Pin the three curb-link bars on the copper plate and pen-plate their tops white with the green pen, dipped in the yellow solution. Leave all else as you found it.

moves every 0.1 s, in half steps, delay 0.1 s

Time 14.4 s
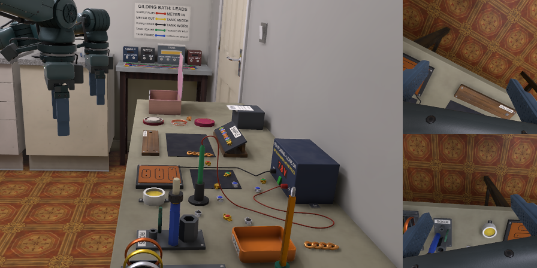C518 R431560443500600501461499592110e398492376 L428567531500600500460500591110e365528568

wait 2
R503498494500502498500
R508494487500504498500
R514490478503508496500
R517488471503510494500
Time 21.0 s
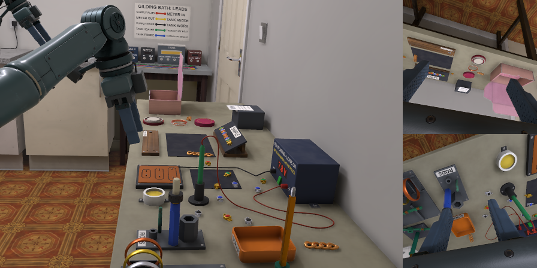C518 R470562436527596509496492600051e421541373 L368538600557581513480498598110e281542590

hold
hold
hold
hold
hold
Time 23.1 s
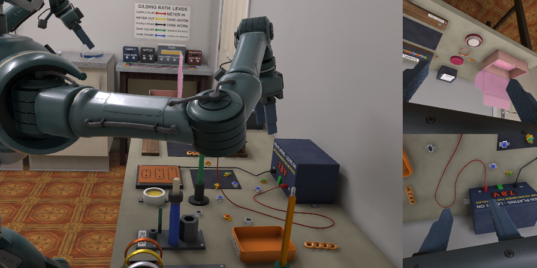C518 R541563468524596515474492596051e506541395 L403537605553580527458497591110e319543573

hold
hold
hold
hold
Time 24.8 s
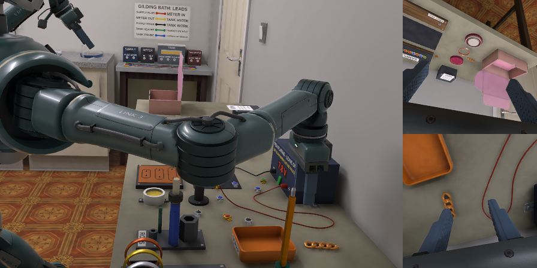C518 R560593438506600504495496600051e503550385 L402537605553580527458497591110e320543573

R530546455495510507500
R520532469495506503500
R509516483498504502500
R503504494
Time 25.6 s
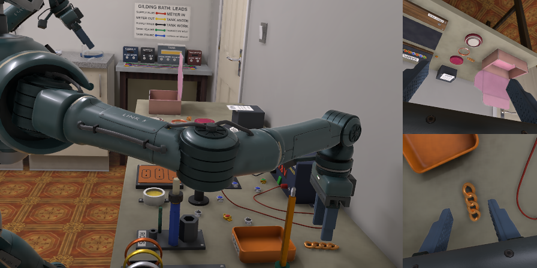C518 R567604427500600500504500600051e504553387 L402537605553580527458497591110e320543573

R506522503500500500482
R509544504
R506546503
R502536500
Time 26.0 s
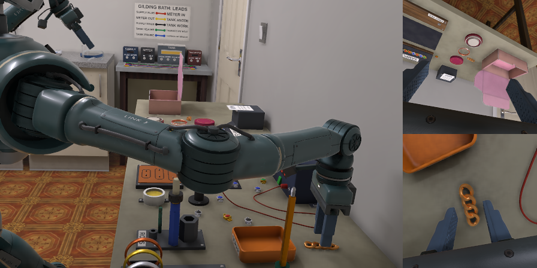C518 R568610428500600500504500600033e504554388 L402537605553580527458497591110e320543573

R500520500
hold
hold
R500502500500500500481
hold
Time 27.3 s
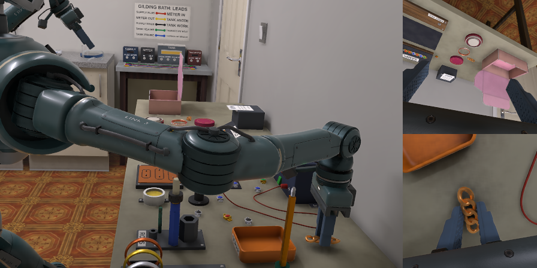C518 R568608428500600500504500600021e504554389 L402537605553580527458497591110e320543573

R466402508500510500500
R443414512500518500500
R424428517502524500500
R413440521502528500500
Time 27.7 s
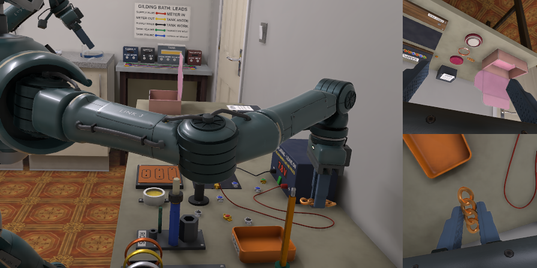C518 R561587430501600500511500599021e503548385 L402537605553580527458497591110e320543573

R405450522500530502500
R402454523500532502500
R402456523502532500500e488486477
R400458525502532500500e489484484
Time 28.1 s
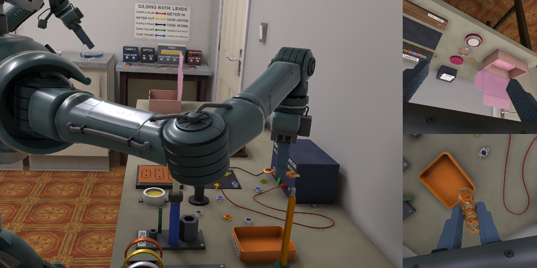C518 R541575434501600500533500594021e499546377 L402537605553580527458497591110e320543573

R399462529502532502500e495488495
R402468535502534502500e504490509
R404478546502536502500e513494521
R407490556500536502500e520490534
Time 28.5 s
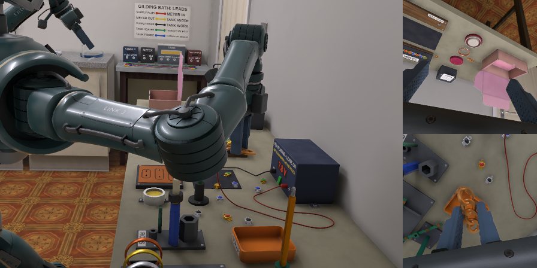C518 R519567441501600500555499584021e498543376 L402537605553580527458497591110e320543573

R413508568500536502500e524482545
R423524576502536502500e527484556
R435538582502536500500e529492564
R444548584502532500500e529502574
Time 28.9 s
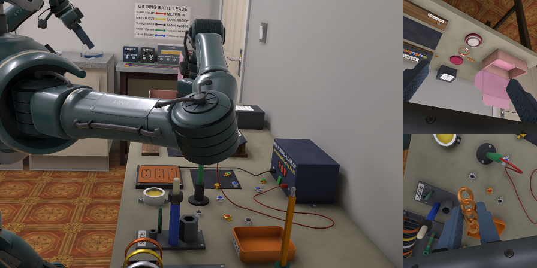C518 R501568454501600499576500566021e503540385 L402537605553580527458497591110e320543573

R454554585502530500500
R460558586502530502500
R463560585502528500500
R463560585502528500500
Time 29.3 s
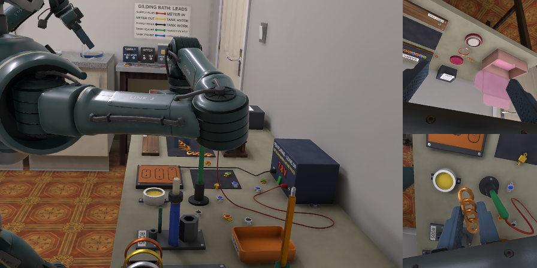C518 R491579473500600499589500545021e509542403 L402537605553580527458497591110e320543573

R463560585502528500500
R464560585502528500500
R465560583502528500500
R466560577502526500500
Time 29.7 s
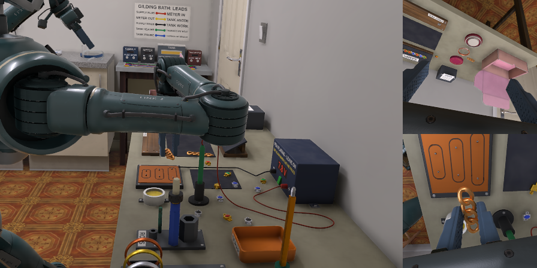C518 R483593492500600499597500526021e510547423 L402537605553580527458497591110e320543573

R476554555502518498500
R488544530502510498500
R496526511
hold
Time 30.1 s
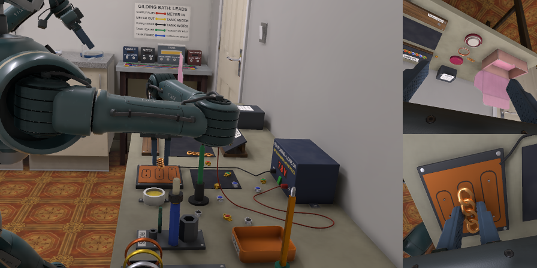C518 R478604504501600500599499511021e508553436 L402537605553580527458497591110e320543573

hold
R500500500
R500502498
R499512494500502500500
R499522492500506502500
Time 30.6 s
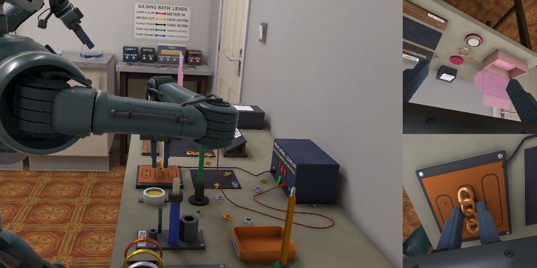C518 R477605504501600500599499511021e508554436 L402537605553580527458497591110e320543573

R499522494
R500516498
R500508500
R500502500
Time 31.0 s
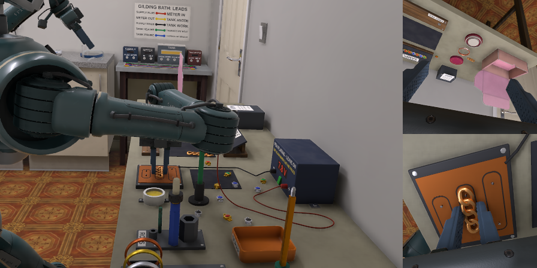C518 R477610503500600500600500509021e508556434 L402537605553580527458497591110e320543573

hold
hold
R500502500500500498510
R500502500500500498504
hold
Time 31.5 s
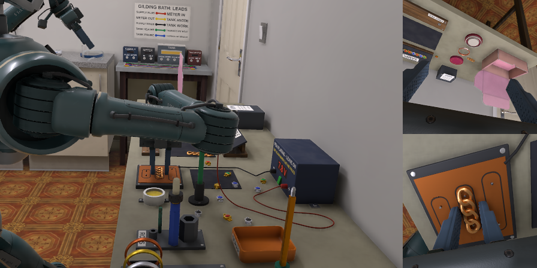C518 R478610503501600500600499508030e508556435 L402537605553580527458497591110e320543573

hold
hold
hold
R502490500
R502470500
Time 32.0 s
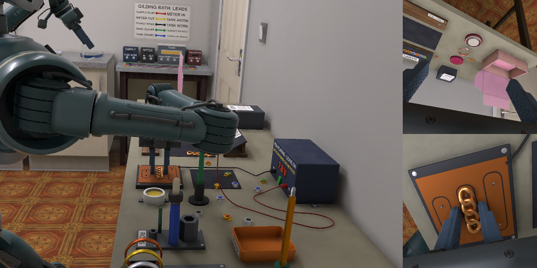C518 R477610503500600500600500509025e508556435 L402537605553580527458497591110e320543573

R501442504
R503418509502500500500
R511414528508500501526
R522426559518502503500e497466518
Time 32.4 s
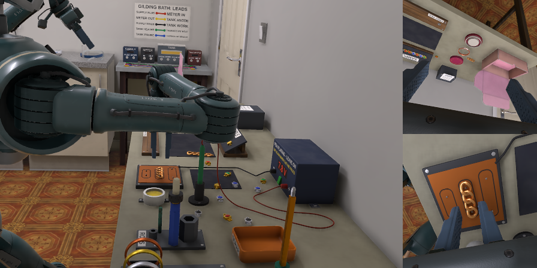C518 R478596505500600502600500509025e508551435 L402537605553580527458497591110e320543573

R530442585526502505500e496474522
R535454598532500506500
R537462602533500506500
R537466602533502506500
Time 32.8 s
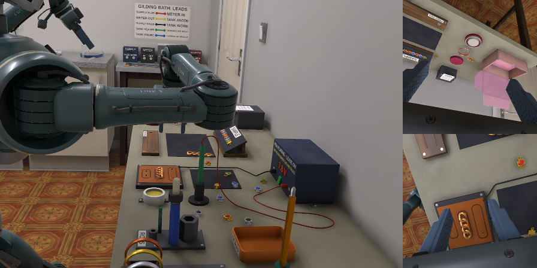C518 R485583523496598522600502508051e507545440 L402537605553580527458497591110e320543573

R534468604533502506500
R536466604533502506500
R533470589530500505500
R525478567524500502500
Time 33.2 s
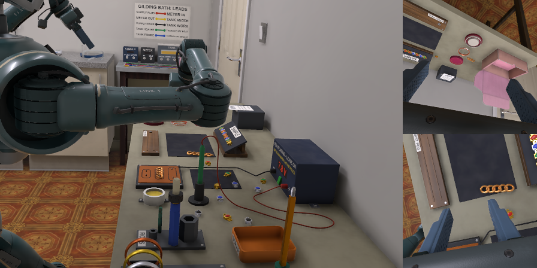C518 R493575545492589544600505507051e505546448 L402537605553580527458497591110e320543573

R515488541516502501500
R507496518
R501500504502500500500
hold
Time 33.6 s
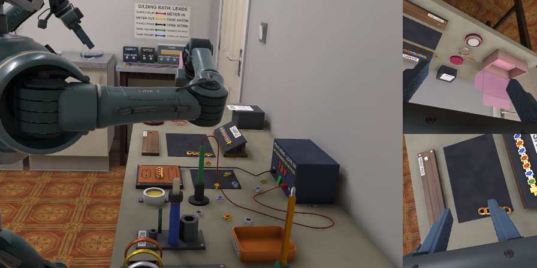C518 R495573552492585552600505508051e503547451 L402537605553580527458497591110e320543573

R500500500
B500502500
B503506499
B506511499
B509517498
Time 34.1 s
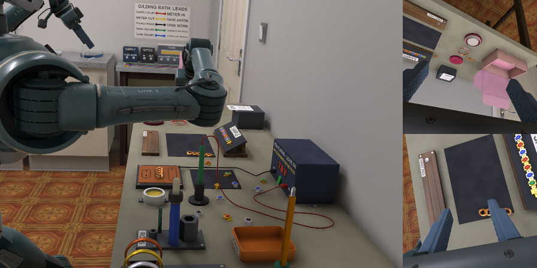C518 R495573554492585553600505507051e502547452 L402537607553580527458497591110e319543574

B512522498
B515526498
B517530497
B519533496
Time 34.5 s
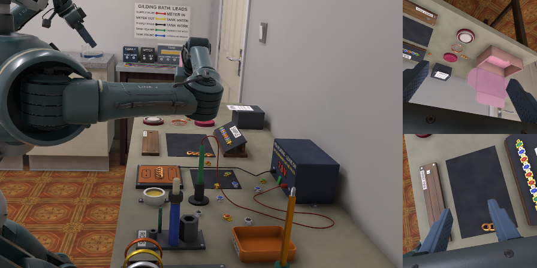C518 R494573565492585553600505507051e501547462 L401537618553580527458497591110e319543585

B520534497
B520535497
B519535497
B519534496
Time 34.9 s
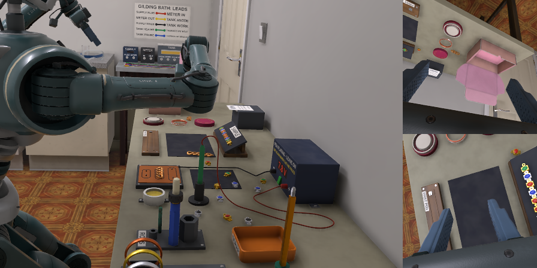C518 R494573581492585553600505506051e499547478 L401537636554580526459497591110e318543603

B518531497
B516528497
B514524498
B511520498
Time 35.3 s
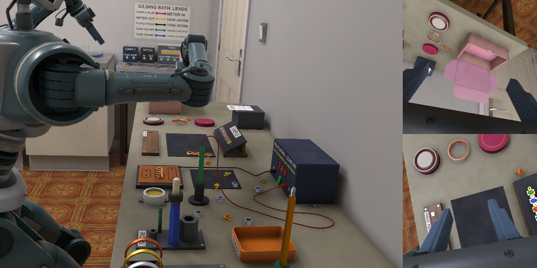C518 R493573596493585553600505505051e498547493 L401537651554580526460497592110e318543620

B508515498
B505509499
B502504500
B502503500
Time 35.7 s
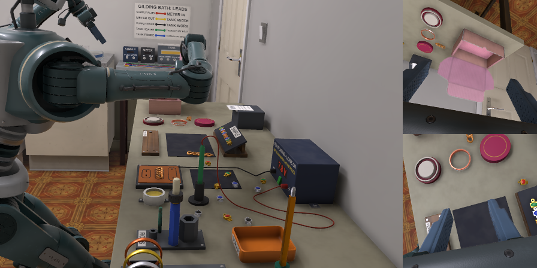C518 R492573602493585553600505504051e497547500 L401537658554580525461497592110e318543628

B505508499
B510514498
B514520498
B517525498
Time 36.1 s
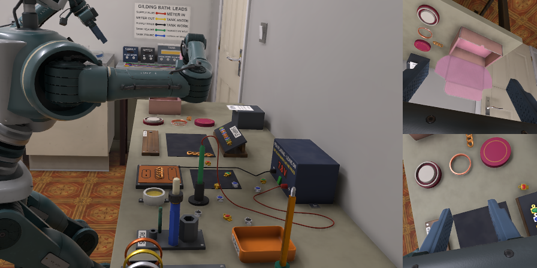C518 R493573606493585553600505504051e497547504 L401537663554580525461497592110e318543632

B519529497
B521532497
B522534496
B523535496
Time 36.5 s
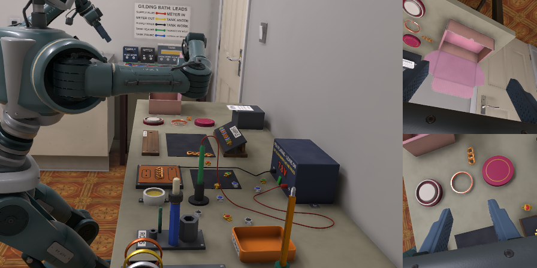C518 R493573621494585553600505503051e496547518 L402537678554580525462497592110e319543647

B523535496
B522534497
B520531497
B519528497
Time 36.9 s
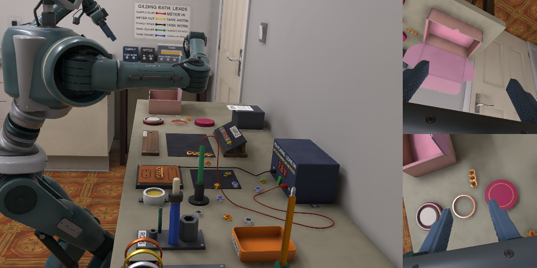C518 R494573638494585553600505502051e496547535 L404537696554580524463497593110e320543667

B516525498
B513520498
B510514498
B506509499
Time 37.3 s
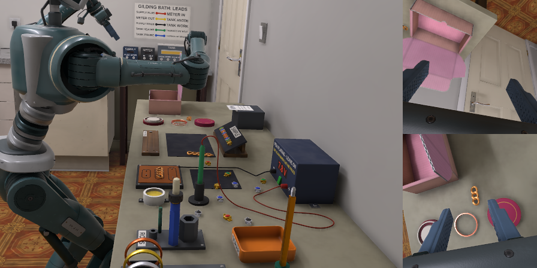C518 R495573650495585553600505501051e496547548 L405538708555580524463498593110e321543680

hold
hold
hold
hold
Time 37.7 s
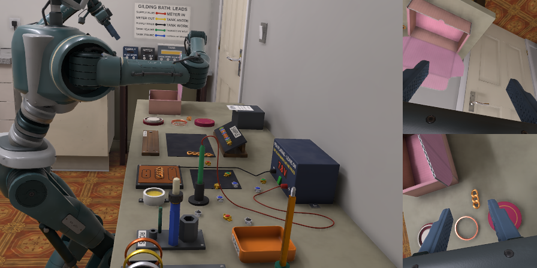C518 R495573651495585553600505501051e496547550 L405537710555580524464497593110e321543683

hold
hold
hold
R499520504
R496542509500502498500
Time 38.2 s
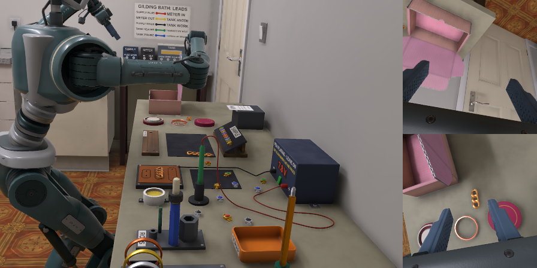C518 R495573651495585553600505501051e496547550 L405537710555580524464497593110e321543683

R495566515501504496500
R495582517501504496500
R497588518501504496500
R497582518501504496500
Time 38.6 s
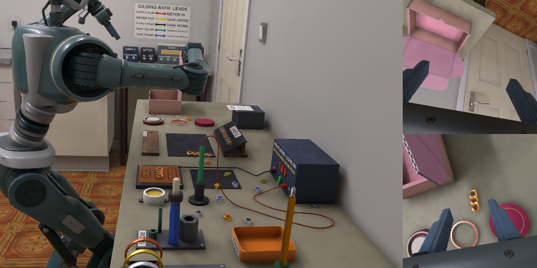C518 R494586654498585553600503499051e495553551 L405537710555580524463497593110e321543683

R496564513501504496500
R496544509
R499524504
hold
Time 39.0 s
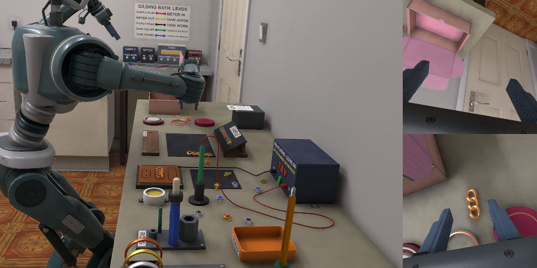C518 R494601657501585553600501496051e493560553 L405537710555580524463497593110e321543683

hold
hold
hold
R502512511498500498482
R505526519
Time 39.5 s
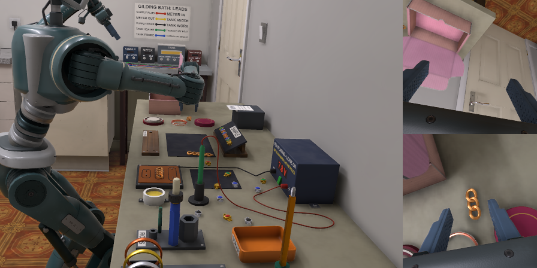C518 R494602658502585553600500496050e493560553 L405537710555580524464497593110e321543683

R504538521
R505540517
R502534513
R499524504
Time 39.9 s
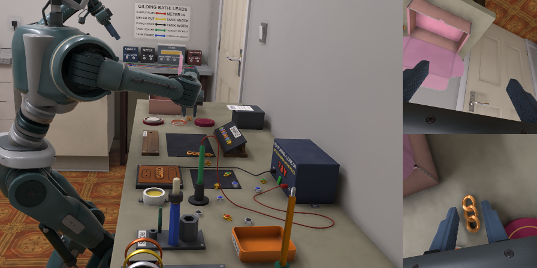C518 R495610662502585552600500496033e490563558 L405537710555580524463497593110e321543683

R498512500
hold
hold
R500504500500500500481
hold
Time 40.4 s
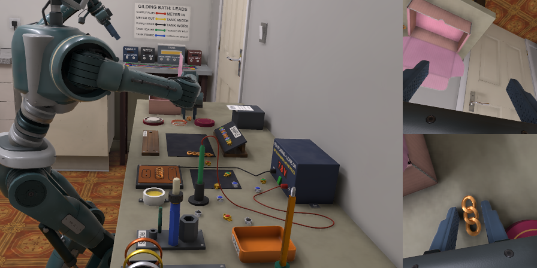C518 R495612662502585553600500496033e489564558 L405537710555580524464497593110e321543683

hold
hold
R504504499
hold
hold
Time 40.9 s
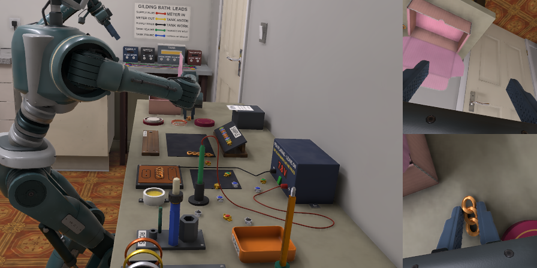C518 R494612662502585553600500497020e489565558 L405537710555580524463497593110e321543683

hold
R504482499
R503460496
R502438480500496500500
R503434458498494500500
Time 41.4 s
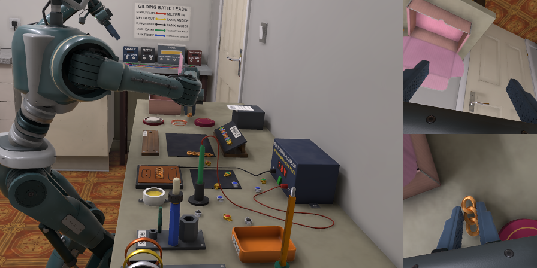C518 R494606661502585553600500497020e490562558 L405537710555580524464497593110e321543683

R510454433498492500500
R510478412498490500500
R511492404498488502500
R509496402498488502500
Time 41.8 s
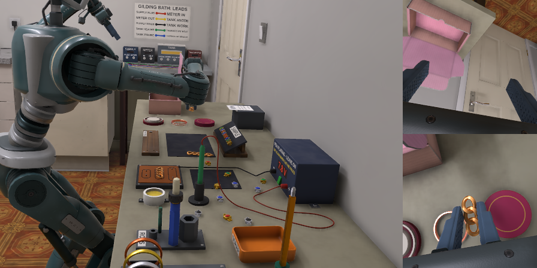C518 R496598645499585552600499503020e497558545 L405537710555580524464497593110e321543683

R509496402498488502500
R511496402498488502500
R511496404498488502500
R510496410498490500500
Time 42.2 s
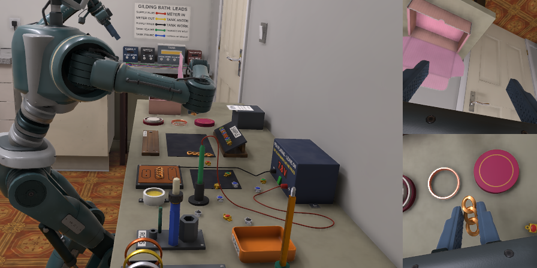C518 R499596624494586551599499512020e500559524 L405537710555580524464497593110e321543683

R507496428498492500500
R505498452498494502500
R502500476
hold
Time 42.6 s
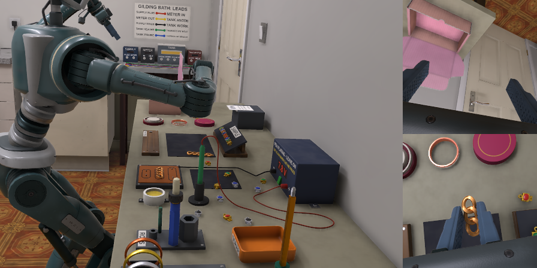C518 R500596610492586550598499517020e500558510 L405537710555580524464497593110e321543683

hold
hold
R500500500 B499500497
B497502487
B495504473
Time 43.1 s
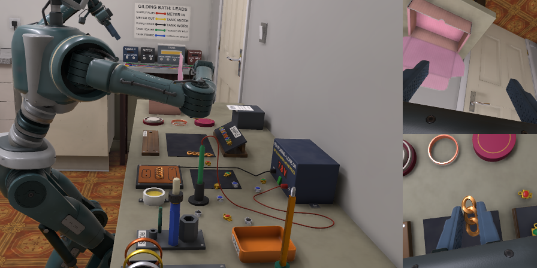C518 R500596609492587549599500517020e499558508 L406537710555580523464497593110e321543683

B492506459
B489507448
B488509438
B487510432
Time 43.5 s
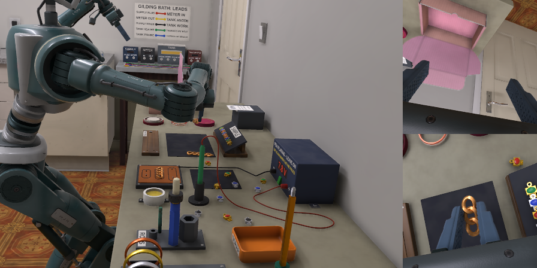C518 R501596593499587550600500503020e488558496 L421537705558580516477497597110e331543690

B486511428
B486511427
B486511429
B487510435
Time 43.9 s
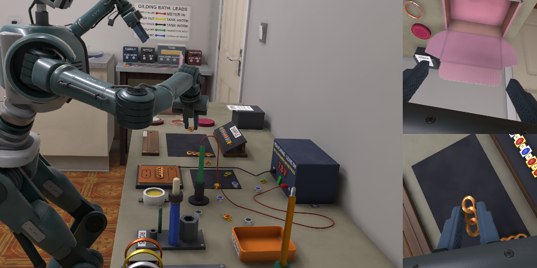C518 R497596567510586549598500481020e464558475 L444537694560580503499497600110e353543699

B489508443
B491506453
B493505465
B496503478
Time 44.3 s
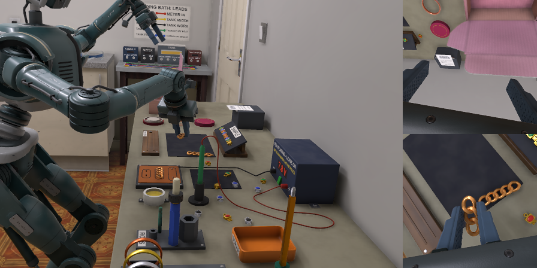C518 R490596549518586547594500465020e440558463 L459537683559580493515497599110e371543702

hold
hold
hold
hold
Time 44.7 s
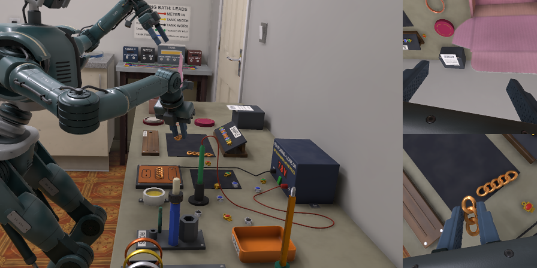C518 R489596546519587547593500463020e435558461 L461537681559580491518497598110e375543703

hold
R498500498
R491502482500494500500
R481504460500488500500
R470506438500480502500
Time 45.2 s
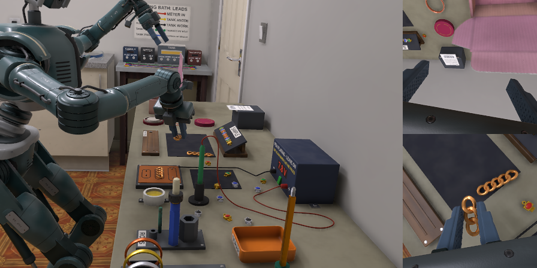C518 R488596545518587547594500465020e434558459 L461537681559580491518497598110e375543703

R463508422500476502500
R458508415500474500500
R458508415502474500500
R458508415502472502500
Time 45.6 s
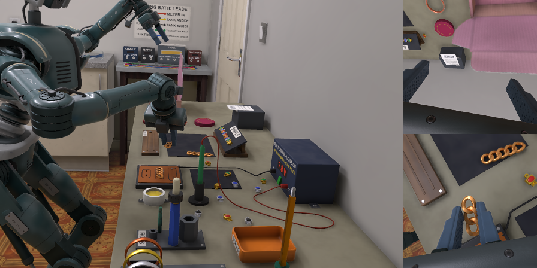C518 R481597529510587549598500481020e423558449 L461537681559580491518497598110e375543703

R458510415502472502500
R458510415504474501500
R463512422504476501500
R475522449502484500500
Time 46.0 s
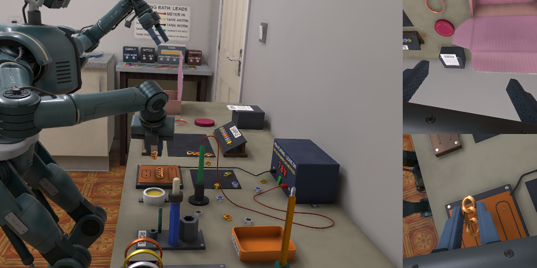C518 R471599510499585552600500501020e409556441 L461537681559580491518497598110e375543703

R488528476500492500500
R495520493500496500500
hold
hold
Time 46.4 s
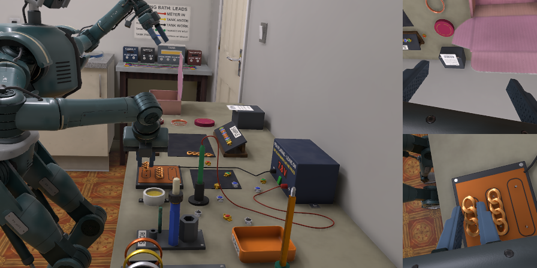C518 R467604503495585553600500509020e404556439 L461537681559580491518497598110e375543703

hold
R502510498
R504520499500502500500
R504520499
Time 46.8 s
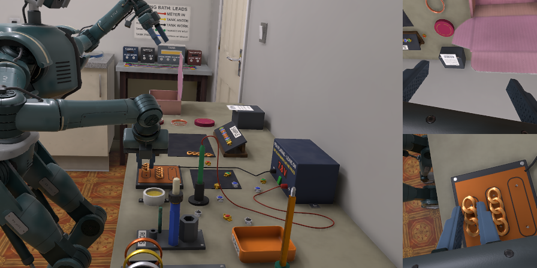C518 R468606503495585553600500509020e404556439 L461537681559580491518497598110e375543703

R502516500
hold
hold
hold
